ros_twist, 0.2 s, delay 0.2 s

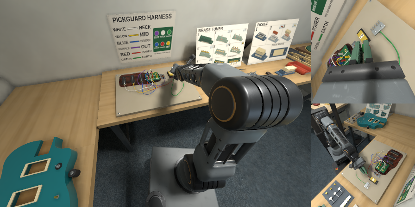R 595 62 83, 82 9 -56, -19 -88 -43, 8. Base. Camera 14 170 493, 61 3 -79, 4 -100 0

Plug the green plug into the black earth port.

twist: {linear: {x: 0.028, y: 0.079, z: 0.012}, angular: {x: 1.11, y: 0.73, z: -0.97}}
gripper: {position: 0.000}
cmd_vel: {linear: {x: 0.000, y: 0.000}, angular: {z: 0.00}}
